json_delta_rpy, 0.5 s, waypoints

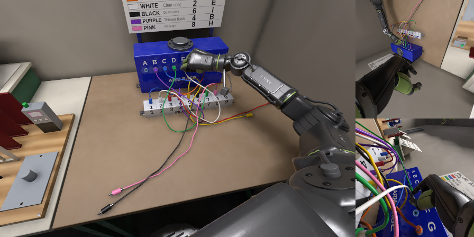R 623 -329 132, 78 15 -61, 22 84 50, 0, tips 16 36 124, 18 58 127, 7 45 63, -10 43 56, -22 42 51. L 634 164 483, 81 2 -59, 38 75 54, 14, tips 15 -26 124, 15 -68 126, 6 -43 74, -10 -40 66, -21 -39 60. Base. Head -26 49. Camera 92 -36 505, 59 -29 -75, -44 -90 0

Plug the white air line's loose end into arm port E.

{"right": {"position": {"x": 14.4, "y": -7.0, "z": 0.0}, "rotation": {"roll": 0.0, "pitch": -0.1, "yaw": -0.2}, "thumb": {"thumb_x": 2.0, "thumb_y": 28.5, "thumb_z": -12.8}, "index": {"index_x": 3.3, "index_y": -31.0, "index_z": -15.0}, "middle": {"middle_x": -0.1, "middle_y": 0.0, "middle_z": -0.1}, "ring": {"ring_x": -0.1, "ring_y": 0.3, "ring_z": -0.2}, "little": {"little_x": 0.6, "little_y": -0.7, "little_z": 0.1}}, "left": {"position": {"x": -1.8, "y": 0.9, "z": 0.0}, "thumb": {"thumb_x": 0.8, "thumb_y": 0.7, "thumb_z": 0.1}, "index": {"index_x": 0.0, "index_y": -0.3, "index_z": -0.3}, "middle": {"middle_x": 0.1, "middle_y": 0.0, "middle_z": 0.1}, "ring": {"ring_x": -0.1, "ring_y": 0.0, "ring_z": -0.2}, "little": {"little_x": 0.0, "little_y": 0.0, "little_z": -0.2}}, "base": {"forward": 0.2, "left": -0.2, "turn_left": 0.0}, "head": {"pan": 0.1, "tilt": 0.0}}
